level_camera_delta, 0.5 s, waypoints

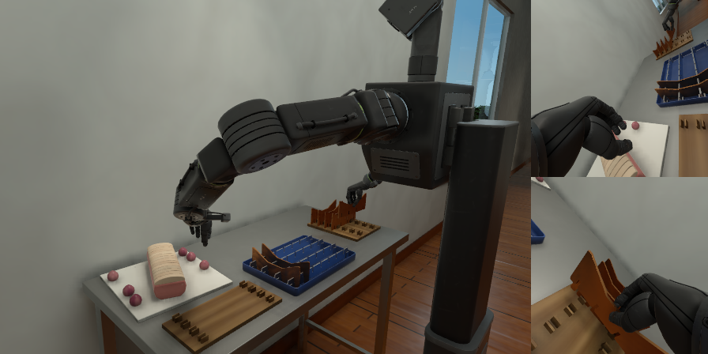R 384 455 1467, -8 99 6, -83 -10 55, 0, tips 13 32 104, 17 46 105, 3 43 105, -10 40 102, -24 42 92. L -154 377 885, -1 97 26, 3 26 -97, 16, tips 13 -25 105, 18 -54 105, 4 -54 105, -11 -54 102, -24 -55 92. Base. Camera 572, 0 23 97, 100 -2 0

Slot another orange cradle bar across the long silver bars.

R499482500500500500500t500509497i500495498m500498499r500499499l500501500 L500500500500500500499t500501500i500500500m500500500r500500500l500500500 B500500500
